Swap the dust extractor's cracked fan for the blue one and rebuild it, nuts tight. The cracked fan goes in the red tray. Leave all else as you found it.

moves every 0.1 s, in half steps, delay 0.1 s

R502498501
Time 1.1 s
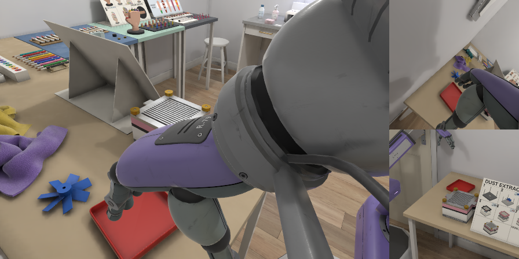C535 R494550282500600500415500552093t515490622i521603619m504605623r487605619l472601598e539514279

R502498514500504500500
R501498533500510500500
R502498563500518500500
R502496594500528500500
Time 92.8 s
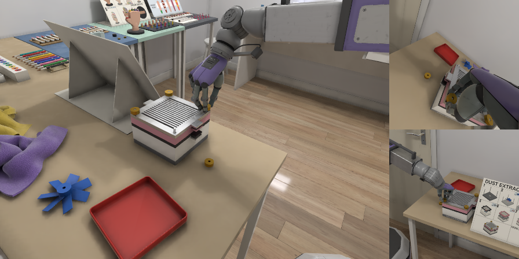C535 R512583400500600501437501422017t515531622i523562623m505563623r492528564l483531557e544528406

R499498503499390498500
R498498501499392498500
R498498501499422498500
R498498501499466498500t499521492
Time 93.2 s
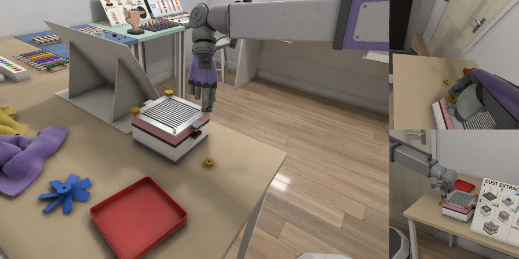C535 R512583400499600501513501401017t515531622i523562623m505563623r492528564l483531557e524529411

R500498500
hold
Rt500519493i499490497m500491496
R500498500499502498500t500509497i499495499m500496498r500500499
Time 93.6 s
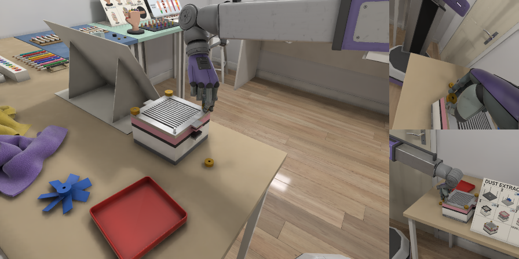C535 R512583400500600500527500404017t515531622i524562623m506563623r492528564l483531557e520529411

R500496500500508500500t501500500i500501500m499500500r500500499l500500499
R500496500500538500500t500499500m500501500r499500500l499500500
R500496500500578500500t500499500i500501500r499500500l500500501
R502498499500602500500t500499500m500501500r500500501l501500501
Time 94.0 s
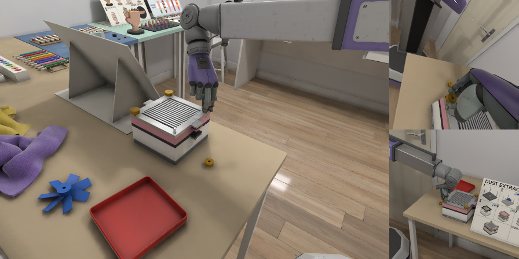C535 R511583400500600500516500401020t515529622i524564623m505565623r492528564l482531556e523529411

R503498501501608502500t500498500i499501500m500501500r501500500l501500500
R502498499501610502500t500495500i499505500m500505500r500500502l501500502
R502496499499610503500r500500503l500500506
R502496499499612503500i500504500m501504500r499502507l500501510
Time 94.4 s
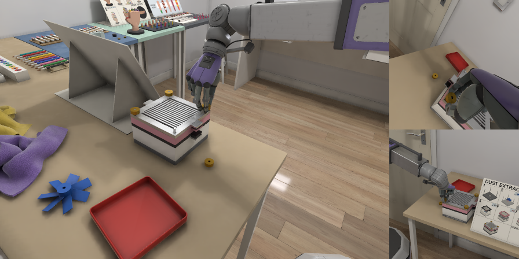C535 R511583400501600501444501417025t515527622i523566623m505567623r492528565l483531557e541528408

R504498500501612502500r500502506l500500506
R504498500501610502500r500501505
R502498499503608501500r500501503l500500505
R502498499503604501500r500501503
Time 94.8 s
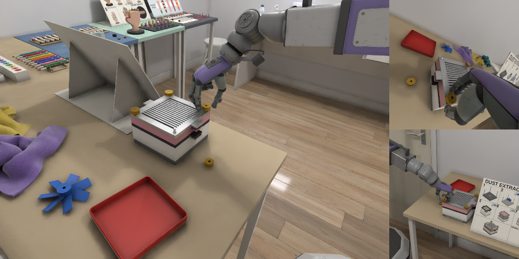C535 R512583400501600499401501484031t515524622i523570623m506571623r492530573l482531564e556528392

R502496499504600502500r500501503
R502496499503598501500r500501502l500501502
R499498498503596501500l500501502
R499498498503596501500
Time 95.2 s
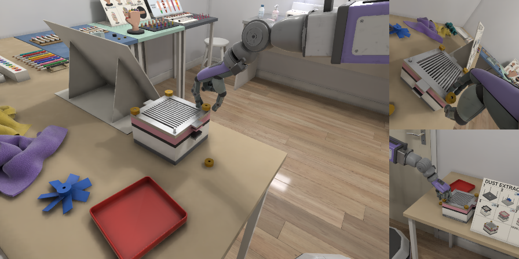C535 R512583400501600498417502555032t515524622i523570623m506571623r492531577l482531569e557527375

R500498500504602500500l500501502
R501498502503608498500
R499498503503610498500
R499498503502610499500
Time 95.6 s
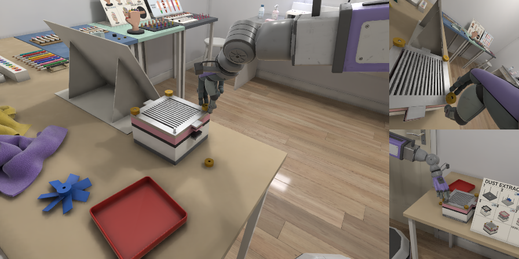C535 R512583400500600499476501597032t515524622i523570623m506571623r492532578l482532570e544527364

R500498500502610499500
R500498500501610497500
R500498500500610496500
R501498502500608496500
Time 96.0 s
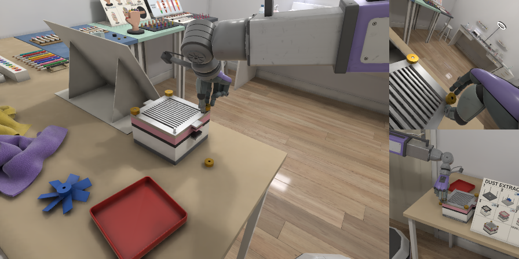C535 R511583400498600500561501579032t515524622i523570623m506571623r492532578l482532570e519528368

R501500502499610498500
R501500502499600498500
R501498502498562497500
hold
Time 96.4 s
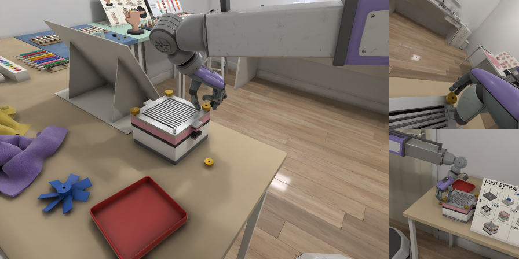C535 R511583400499600501597501524032t515524622i523570623m506571623r492532578l482532570e508529379

hold
Ri500499500m500499500
Rt500504500i500496500m500496500
R503498501500502500500t500505500i500495500m500495500
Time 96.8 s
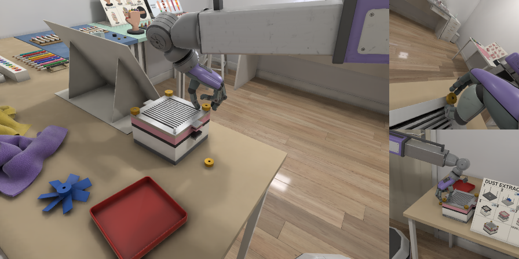C535 R511583400500600500599500515031t515524622i523570623m506570623r492532578l482532570e507529382

Rt500505500i500494500m500495500
Rt500504500i500494500m500495500
Rt500504500i500494499m500495500
Rt500499500i500497500m500499500
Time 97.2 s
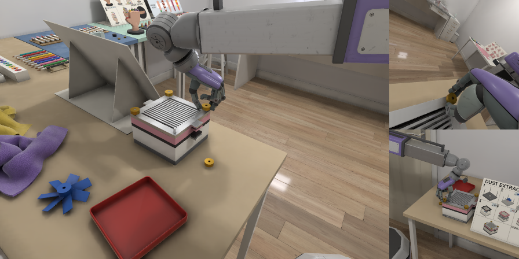C535 R511583400500600500599500514020t515529622i524563623m506564623r492532578l482532570e507529382

Rt501508497i499496499m500496498r500499499l501500499
Rt502516494i499493498m499492496r500499496l501499497
Rt502522491i498490497m499489495l502499496
Rt502520493r500499496l502499496
R502496499500472500500i498490498r500499496l502500496
R502496499498428501500r500499496l501499496
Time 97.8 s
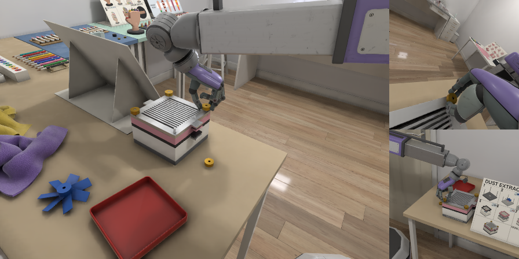C535 R511583400500600500599500516017t515531621i523562622m506563623r492530574l483531566e507529382

R503498501499400503500i499489497r500499496l501499496
R504498500501390502500r500499496l501499496
R503496498503388501500t500519493r500499496
R502498499503390501500r500499496l501500498
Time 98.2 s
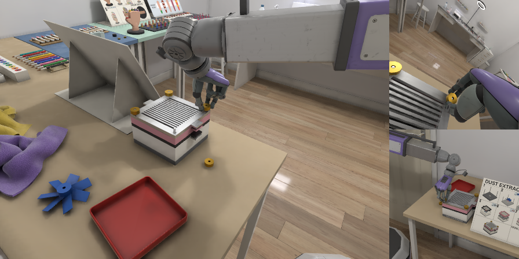C535 R511583400500600499564500577017t516531622i524562623m506563622r492529570l484530561e517528369

R503498501501390502500r500499496l500501498
R503498501501388502500
R504498500501390502500r500500497l500501499
R504498500499390503500
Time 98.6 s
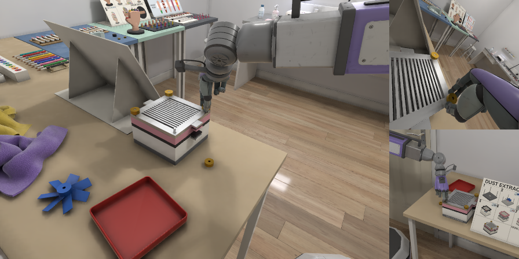C535 R511583400501600500479501598017t516531622i524562623m506563622r492528566l483531558e543528363

R503498501499394503500
R504498502501400502500r499500497
R504498502501406502500
R504498502499404503500
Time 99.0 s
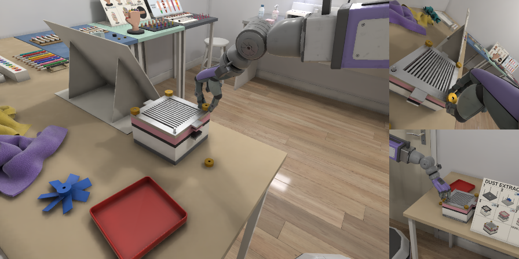C535 R511583400502600500424501565017t516531622i524562623m506563622r492528565l483531557e554527370

R504498502498404504500
R502498503498400501500
R502498503498394501500
R502498503497390502500
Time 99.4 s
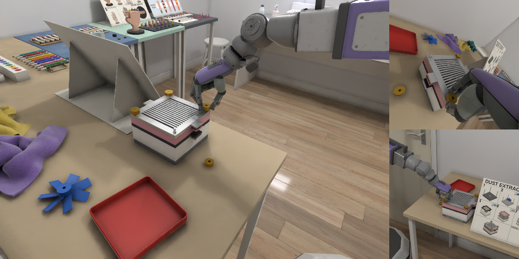C535 R511583400502600501400502498017t516531622i524562623m506563622r492528564l483531557e558527385

R501498502497388502500
R501498502498390501500
R501498502498390501500
R499498503497388499500
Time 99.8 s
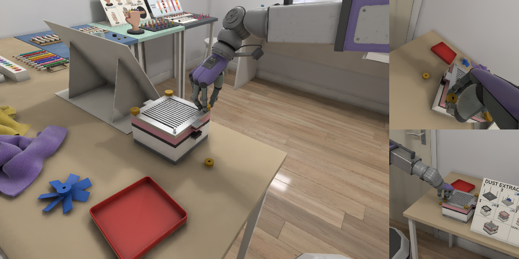C535 R512583400500600501432501427017t516531622i524562623m506563622r492528564l483531557e548528404

R499498503499388498500t499519492r500501498l501500500
R501498502499390498500
R501496502499394498500
R498496501498428497500
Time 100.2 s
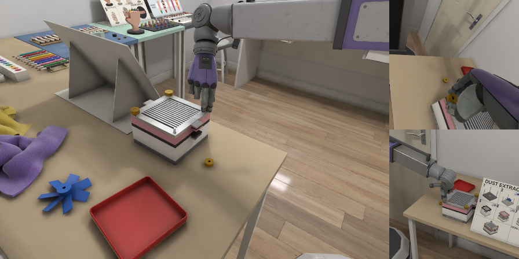C535 R512583400499600501515501401017t515531621i524562623m506564622r492529564l483531556e524529411

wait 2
R500496500500500500500
Rt500515495i498492498m500492497r500500499l500500501
R500496500500502500500t500506498i499497499m500497499l500500501
R500494500500512500500t500499500i500501500m500501500r499500500l501500500
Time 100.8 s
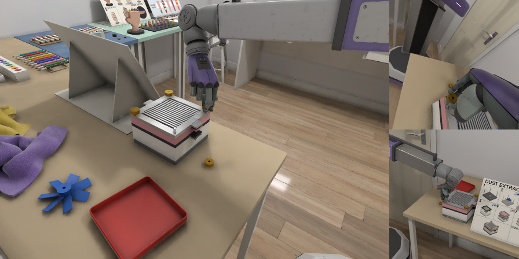C535 R512583400500600500527500404017t515531621i524562623m506564623r492529564l483531556e520529411

R500496500500546500500r499500500l501500500
R500496500501584502500r500500499
R502496499501604502500t500499500i500500499m500501500r500500499
R503498501499608503500t500498500i500502500m500503500
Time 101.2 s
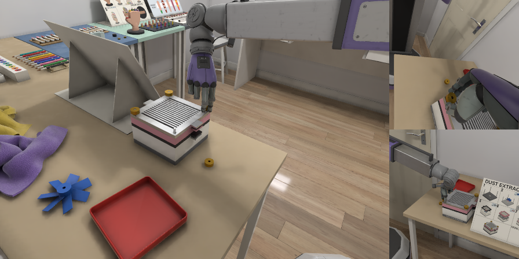C535 R511583400501600501495501400021t515529622i524564623m506565623r492529564l483531556e528528412

R503498501499610503500t500495500i500505500m500505500r500500503l500500502
R503498501501610502500t500495500i499506500r500501507l500500505
R503496498501608502500t500497500i499504500r500501505l500501510
R503498498501610502500r499502509l500501507
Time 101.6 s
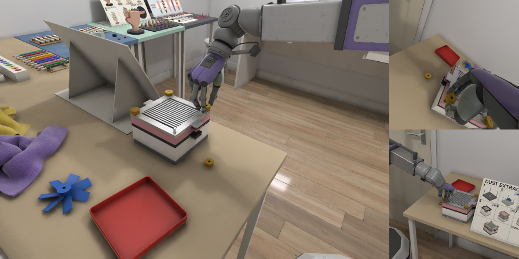C535 R511583400501600500425501434029t515525622i524569623m506570623r492529567l483531558e547528404

R504498500501610502500r499502507l500501505
R503498501503610501500r499501506
R502498499503604501500l500501506
R501498497504598502500m501500500
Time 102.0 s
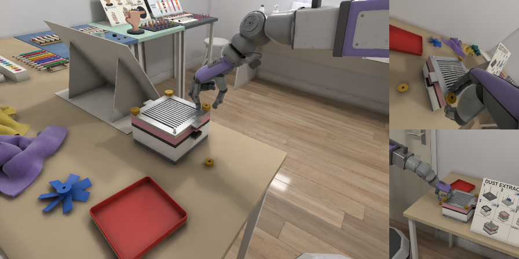C535 R512583400501600499402501518032t515524622i523571623m506570623r491531577l483532566e558527382

R501498497503596501500
R499498498502594499500
R500498500503596498500
R501498502503602498500
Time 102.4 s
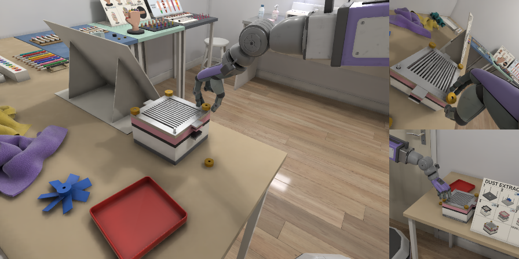C535 R512583400500600498430502571032t515524622i523571623m507570623r491531578l482532570e554527371

R501498502503606498500
R501498502503610498500
R501496502503610498500
R498496501502610496500
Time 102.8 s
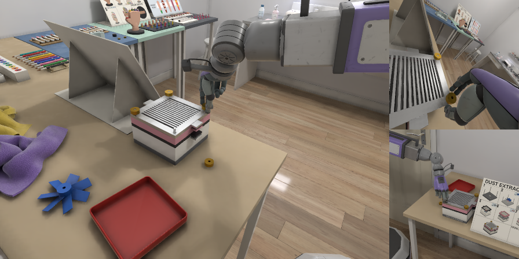C535 R512583400499600499499501600032t515524622i523571623m507570623r491531578l482532570e539527363

R500498500501610497500
R500500500500608496500
R501500502500610496500
R501500502498610497500
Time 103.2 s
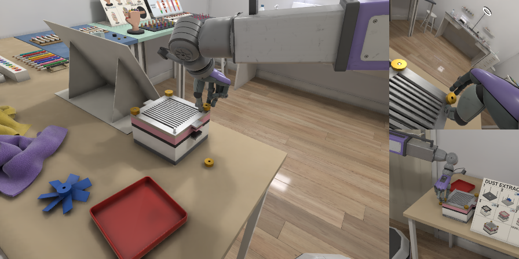C535 R511583400498600500571501570032t515524622i523571623m507570623r491531578l482532570e518528368

R501498502499594498500
R501496502498552497500
hold
hold
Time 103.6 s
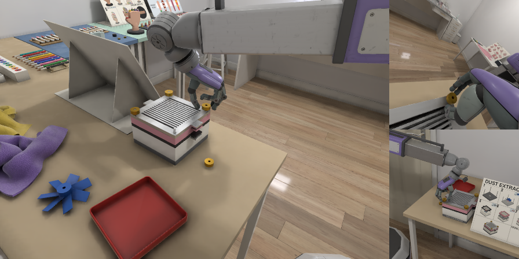C535 R511583400500600501599500515032t515524622i523571623m507570623r491531578l482532570e507529381

R503498501500500500500i500501500m500499500
Rt500504500i500498500m500496500
Ri500497500m500495500
Rt500504500m500495500
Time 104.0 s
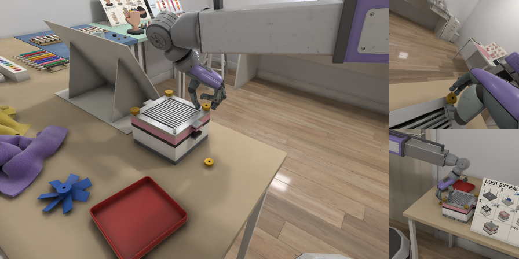C535 R511583400500600500599500514027t515527622i523569623m507567623r491531578l482532570e507529382

Rt500504500i500497500m500495500
Ri500497500m500495500
Rt500501500i500497500m499500500
Rt500499500i500497500
Ri500497500
Rt500499500i500497500
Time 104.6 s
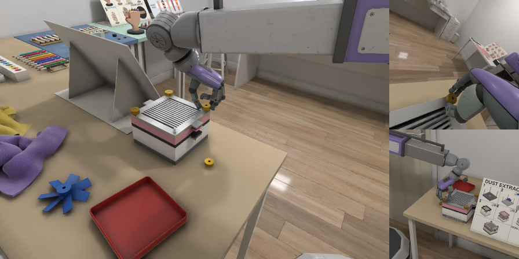C535 R511583400500600500599500514022t515528622i523564623m506565623r491531578l482532570e507529382

Rt500502500i501500500m500498499
Rt501509498i500497499m500495498r500500497l500500499
R502500499500498500500t501511497i499496499m500494498r500499496l501499496
R503500501500464500500l502499496
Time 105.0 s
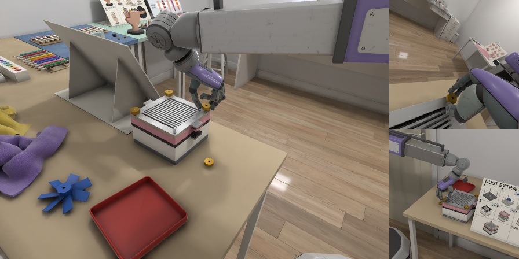C535 R511583400500600500599500514019t515530622i524563623m506564623r491531578l482532569e507529382

R503498501498422501500t501511497i499495499m500493498r500499496l502500496
R504498500498398501500t501513496i499493499r500499496l502500496
R502498499501392502500t501515495i499493498m500492497r500499496l501499496
R503498501501392502500t500517494i499492498m500491497r500499496l501499496
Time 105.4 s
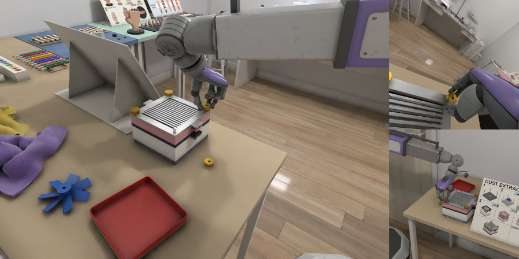C535 R511583400500600499570501572018t516530622i523563623m506563623r491530573l484531563e518528369

R503498501501392502500t500519492i499491497m500491496r500499496l500499496
R503498501501392502500i499492498r500499496
R504498500501390502500r500499496l500500498
R504498500501390502500r500500496
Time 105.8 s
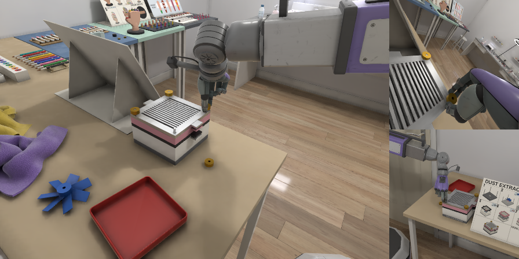C535 R511583400501600499508501600017t516530621i523562622m506563622r492528569l484530559e532528363

R503498501501392502500
R503498501499398503500t500518493m499490496r500500496l500501499
R504498502500400504500
R504498502500404504500
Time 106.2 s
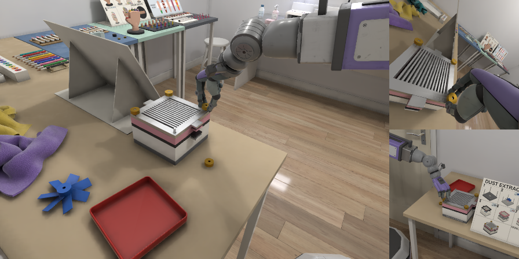C535 R511583400502600499437501577017t516531621i523563623m506563622r492528566l483531557e551527367

R504498502499406503500
R502498503498404501500
R502498503498398501500
R501498502498394501500
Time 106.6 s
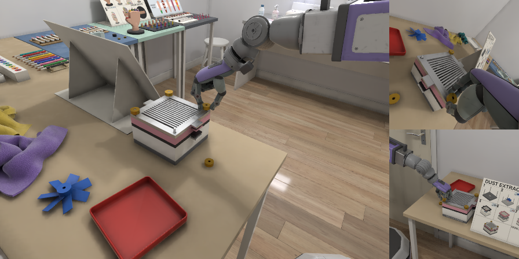C535 R512583400501600501400501508017t515531621i523563623m506563623r492528565l483531556e558527385

R501498502497394502500
R501498502497390502500
R501498502498392501500
R499498503497390499500
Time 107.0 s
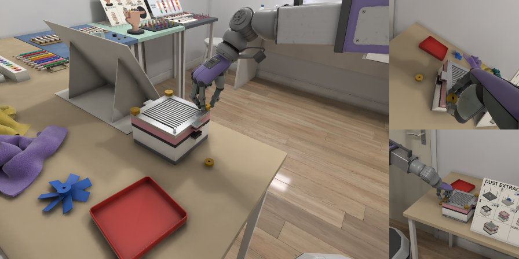C535 R512583400500600501424501435017t515531621i523562623m506563623r492528565l483531556e548528403

R499498503497390499500
R499498503497392499500
R501498502499392498500
R500496500499404498500
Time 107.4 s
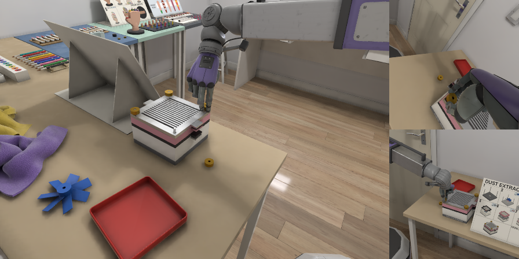C535 R512583400499600501483501402017t515531621i523562623m506563623r492528565l483531556e534528411

R498492501499444498500t500517494r500501498
R500486500499480498500
R500480500
R500478500
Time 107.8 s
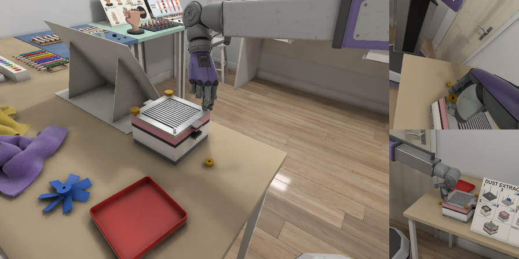C535 R511581400500600500518500402017t514531621i523562623m506564623r492529565l483531556e522527411

R502480499
R502484499
hold
R503496501
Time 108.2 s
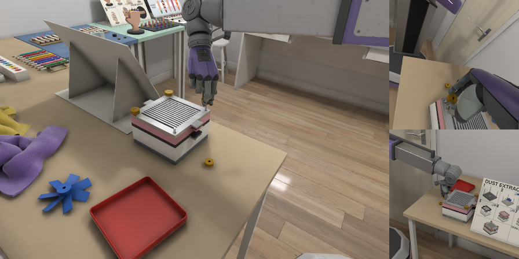C535 R511578400500600500518500402017t514531621i523562623m506564623r492529565l483531556e522524411

R503498501
hold
R501496497
R500492488
R495486473
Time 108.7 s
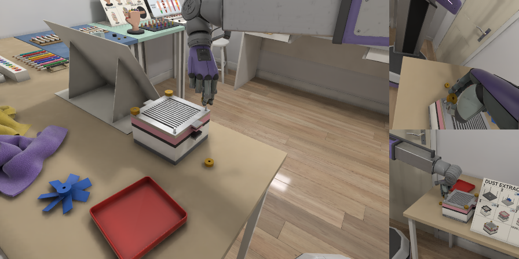C535 R511577400500600500518500402017t514531621i523562623m506564623r492529565l483531556e522524411

R487486445
R480488418
R474494396500502500500
R475498394498508501500
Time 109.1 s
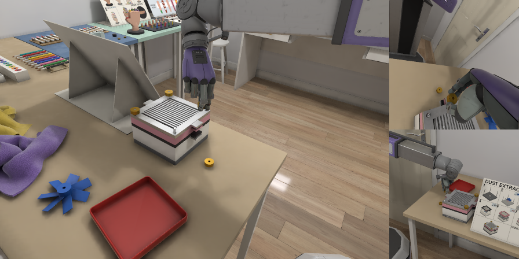C535 R507575383500600501517501402017t514531621i523562623m506564623r492529565l483531556e519522396

R477502404498526501500t503518494m500489495r500500498
R483504426498546501500
R488508446498570501500
R492514460498588501500
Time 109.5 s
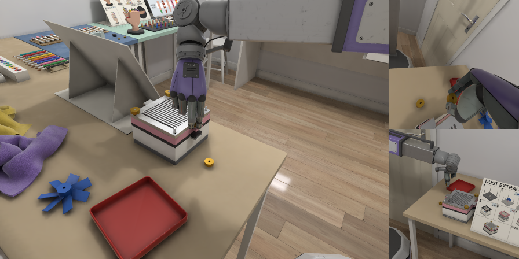C535 R503576368501600501494501400017t515531621i523562623m506563622r492529564l483531556e521522384

R495518468499598503500
R496522470499602503500
R497524472501602502500
R495524473501602502500
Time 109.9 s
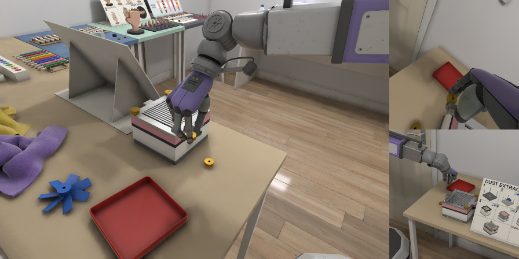C535 R501581360501600500430501429017t515531621i523562623m506563622r492529564l483531556e537526373

R494526471501600502500
R495530473502598503500
R496540474502590503500
R496552474501584502500
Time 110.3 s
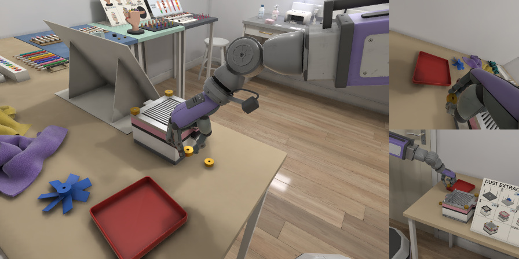C535 R499588354501600500400501492017t515531621i523562623m506563622r492529564l483531556e548530354

R495564477501578502500
R494578478503576501500
R495572484504558502500
R496556490504534502500
